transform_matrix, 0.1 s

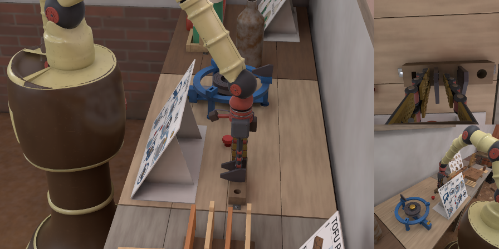R 492 -443 62, 1 0 -100, -33 -94 -1, 27. Base. Camera 35 -1793 1130, 18 82 -55, 97 -22 -1
matrix: 0.944 -0.330 0.006 0.492 -0.330 -0.944 0.005 -0.443 0.004 -0.006 -1.000 0.062; gripper: 0.027
base: 0.000 0.000 0.000

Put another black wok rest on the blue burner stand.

matrix: 0.944 -0.330 0.004 0.492 -0.330 -0.944 0.000 -0.443 0.004 -0.001 -1.000 0.061
